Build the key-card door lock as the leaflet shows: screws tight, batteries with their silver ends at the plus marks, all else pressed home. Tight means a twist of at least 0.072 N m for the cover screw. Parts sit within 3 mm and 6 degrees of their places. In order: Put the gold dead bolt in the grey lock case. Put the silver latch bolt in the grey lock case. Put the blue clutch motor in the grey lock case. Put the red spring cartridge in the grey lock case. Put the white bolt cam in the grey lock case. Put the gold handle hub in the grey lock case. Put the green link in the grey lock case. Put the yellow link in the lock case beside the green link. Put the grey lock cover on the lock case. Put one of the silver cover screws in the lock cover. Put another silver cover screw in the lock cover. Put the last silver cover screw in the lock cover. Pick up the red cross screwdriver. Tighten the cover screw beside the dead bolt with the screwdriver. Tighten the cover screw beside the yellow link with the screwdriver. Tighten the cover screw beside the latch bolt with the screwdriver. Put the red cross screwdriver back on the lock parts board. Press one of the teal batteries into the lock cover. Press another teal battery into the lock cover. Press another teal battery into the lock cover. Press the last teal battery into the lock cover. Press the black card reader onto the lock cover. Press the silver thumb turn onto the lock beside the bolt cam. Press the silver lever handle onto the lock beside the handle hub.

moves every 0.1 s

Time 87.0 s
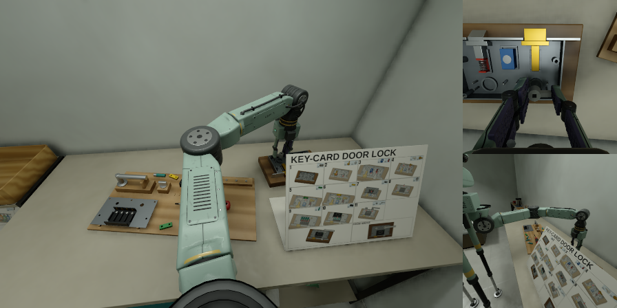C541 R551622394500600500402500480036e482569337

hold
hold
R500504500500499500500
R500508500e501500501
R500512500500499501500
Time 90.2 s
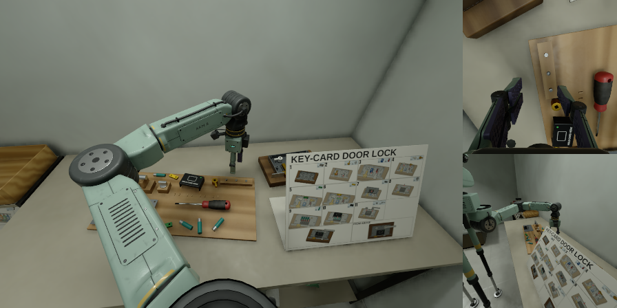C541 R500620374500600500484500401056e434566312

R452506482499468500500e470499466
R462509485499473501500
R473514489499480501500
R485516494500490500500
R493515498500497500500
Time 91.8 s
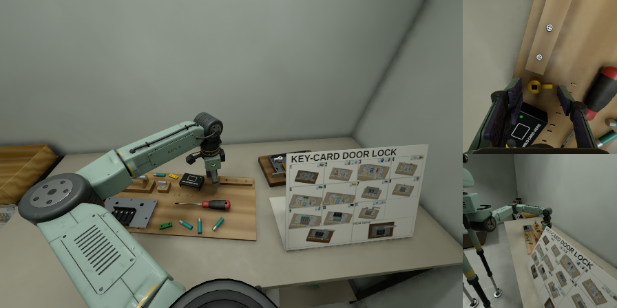C541 R482633367500600500526500404056e423571298

hold
R500502500500500500475
R500500500
hold
hold
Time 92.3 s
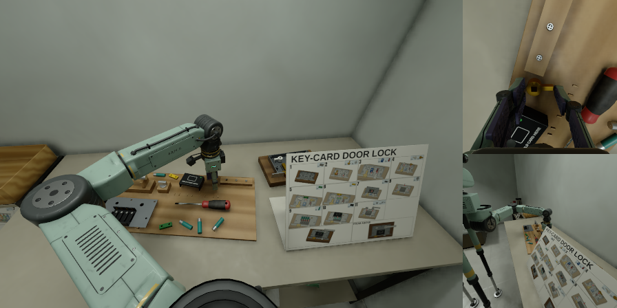C541 R482634367500600500526500404042e423572298

hold
hold
hold
hold
R500499500
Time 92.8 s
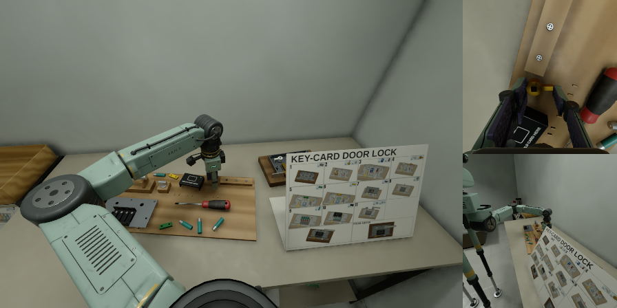C541 R482634367500600500526500404041e423572298

R500493500
R502485500
R509475503
R517469506500499500500e511483513
R527475509500490500500e516483519
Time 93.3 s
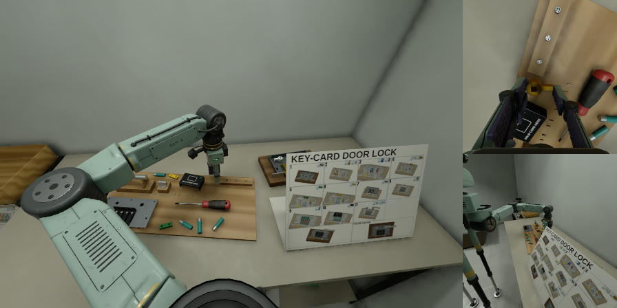C541 R486625368500600500527500404041e425568301

R535486512500480500500e521487524
R546494516500475500500e529493532
R555496519500473500500e538493537
R562495521500472500500e545493539
R563495521501472500500e548494536
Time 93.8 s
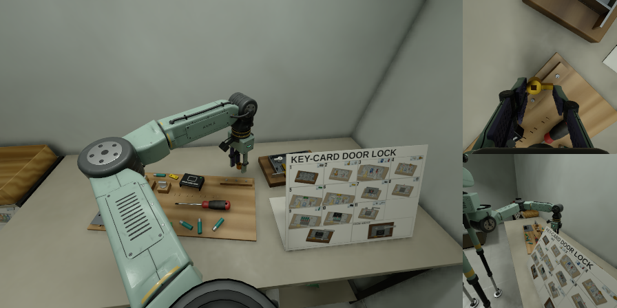C541 R511621376499600499565500424041e442563318

R562495521501472499500e551495533
R562496521501472499500e553496529
R563495521501472500500e556497525
R563495521501472500500e560498522
R563495522501472500500e563499517
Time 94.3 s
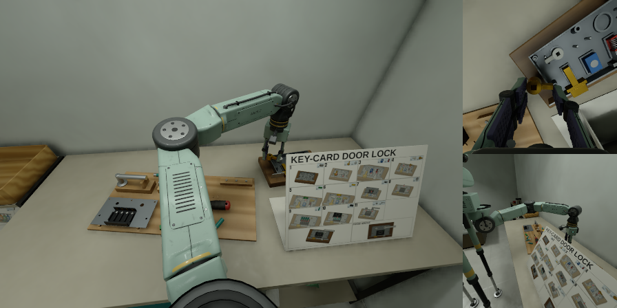C541 R544618387500600499594500466041e472561333

R561495522502472500500e564499512
R559496521502473500500e567501508
R556497519501475499500e567501503
R544502515501479499500e556505500
R533507512502484500500e543507497
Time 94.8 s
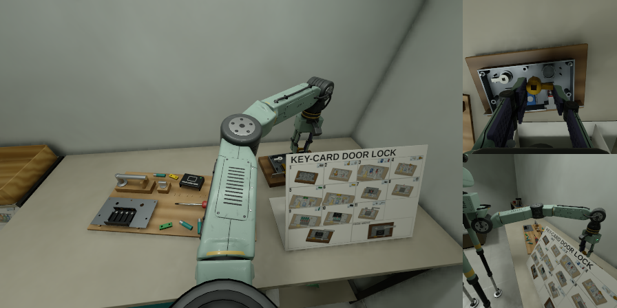C541 R574617397500600499599500512041e507562336

R518513508502491500500
R507514504
R501510502
hold
hold
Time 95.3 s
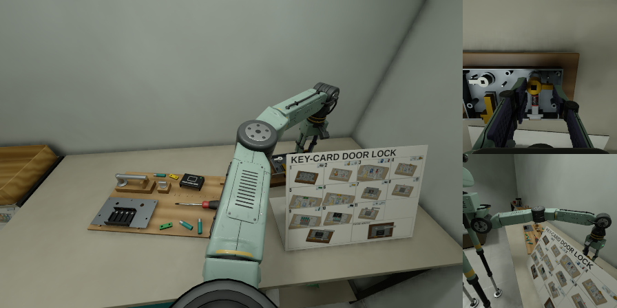C541 R579622399500600500598500519041e514565336

hold
R500502499500498500500
R500505497500496500500
R500507498
R500508500500498500500
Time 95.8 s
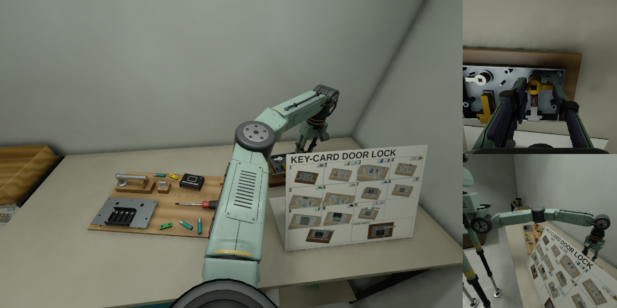C541 R579624399500600500597500523041e513566336

R500509500
R500511499
R500510500
R500508500
R500504500
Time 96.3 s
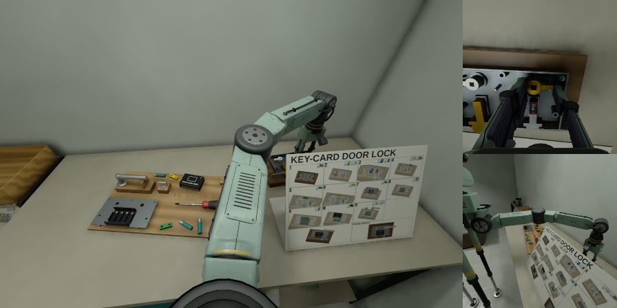C541 R579629398500600501597500524041e512568337

hold
hold
R500500500499500500510
R500500500499500500506
hold
hold
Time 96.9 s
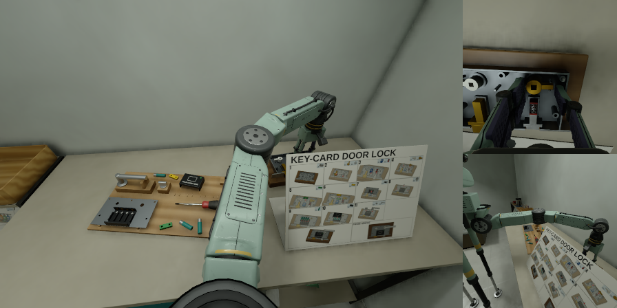C541 R579629398500600500597500524047e513569337

R500499500
R500494500
R499486499
R496474498
R491466496500499500500e490479499
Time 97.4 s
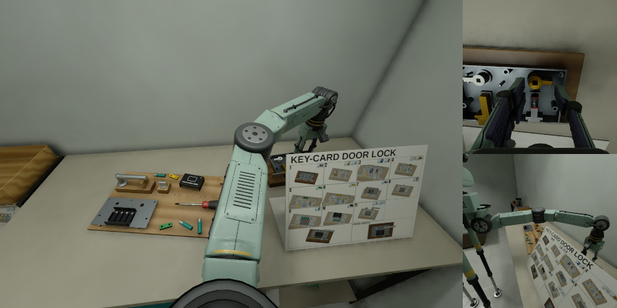C541 R578623398500600500597500524047e512566336

R478471491500493500500
R464484485500487500481
R451495481500483500500e436491499
R445502477499481500500e433491494
R441504475499480500500e433493489
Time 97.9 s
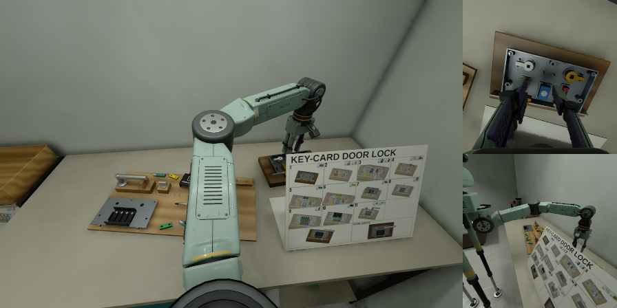C541 R558615390500600501589499546037e486558335

R442505475499480500500e439494485
R442505475499480500500e441494480
R442505475499481500500e444494476
R442504474499480500500e446495472
R443504473498480500500e451494469
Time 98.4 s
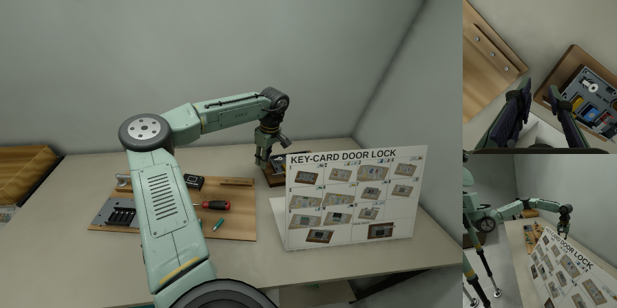C541 R528618377500600501567499574028e454555324

R442505471498480500500
R445505470499480500500
R445505468499480501500
R445504467499480501500e460493453
R446504466499480500500e463493449
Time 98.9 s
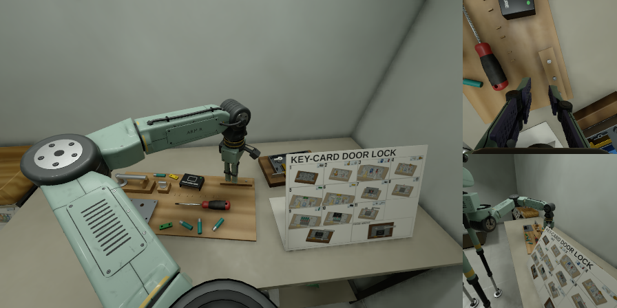C541 R499620360500600501536499593028e430552302

R448504465499480500500e466497447
R448505463499480500500e469498443
R448505462499480500500e474498441
R449504463499480500500e479498440
R450504463499480500500e484499439
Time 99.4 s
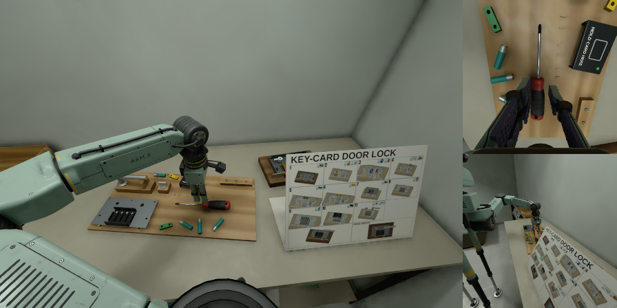C541 R472622341500600500501500600028e414551272

R451505464499481500500e488501439
R456505468499483500500e494501447
R463509473499485501500
R472513480500489501500
R484515489500494500500
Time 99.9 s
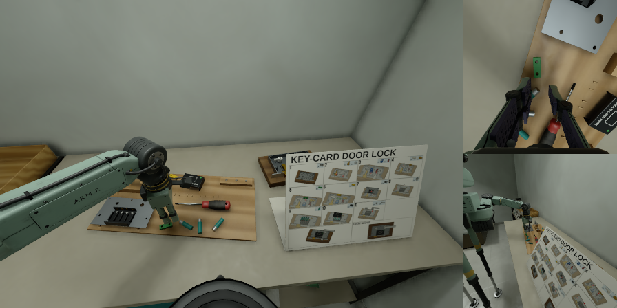C541 R450626326500600500472500596028e411553245

R494514496
R499509499
hold
hold
hold
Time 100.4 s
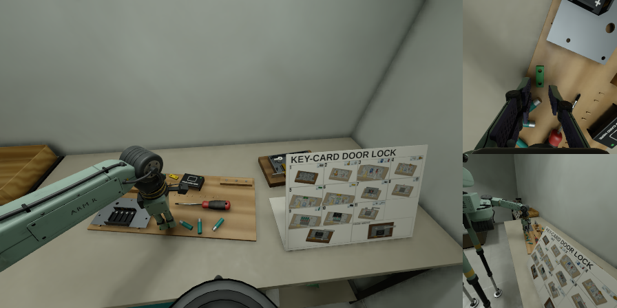C541 R449630324500600500471500596028e410555244

R500503500
R500507500500501501500
R500512500
R500514500
R500513500
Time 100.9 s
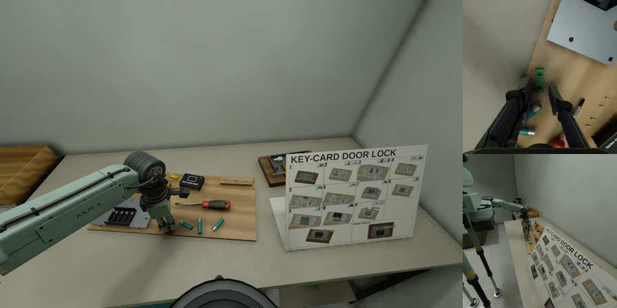C541 R449635324500600500471500596028e410557245

R500509500
R500505499
R500502499500500500479
R500500500
hold
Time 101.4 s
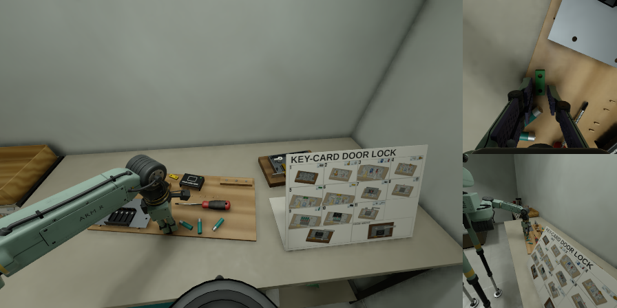C541 R449637324500600500471500596020e409558245

hold
hold
hold
hold
hold
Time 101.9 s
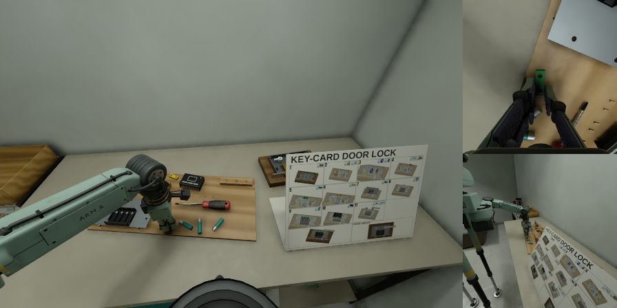C541 R449637324499600500471500596013e409558245

R500499500
R500493500
R501485501e502490499
R507474504e504484505
R516467510e505481514
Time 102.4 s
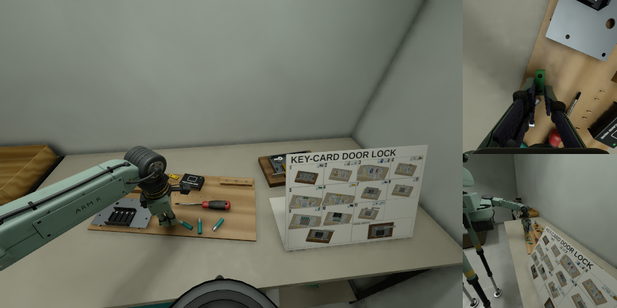C541 R451629325499600500471500596013e410554245

R532474520500501500500e505485534
R547485529e507489553
R555494533499502499500e511493564
R557497534500502499500e516495565
R556497534501505499500e521496563
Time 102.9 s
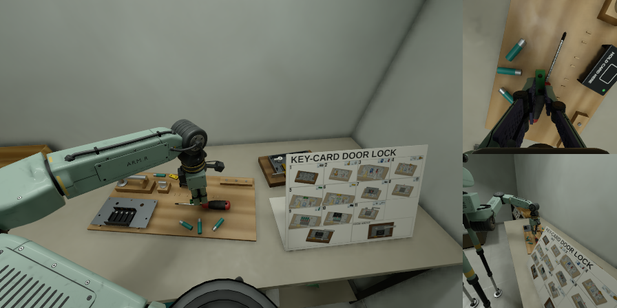C541 R476623341500600499474501597013e415548272

R556497534501507500500
R557497534501509500500
R557498535501510499500
R556498534501509499500e538503553
R557497534501507499500e542501549
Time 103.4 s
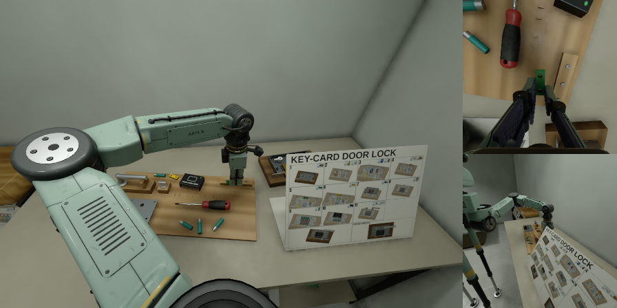C541 R506621359500600499490501599013e432549304

R556497534501505500500e545503545
R556497535501504500500e548505542
R557498535e552506539
R556498534e552507533
R556497534501499499500e554508529
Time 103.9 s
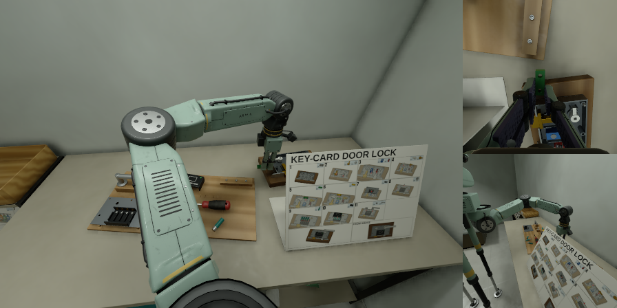C541 R536620377499600499495501600013e459551326

R555497535501497499500e558507525
R556497536501493499500e563509522
R555499535501490500500e566510517
R548503530502491500500e560511511
R540508525502494500500e552513506
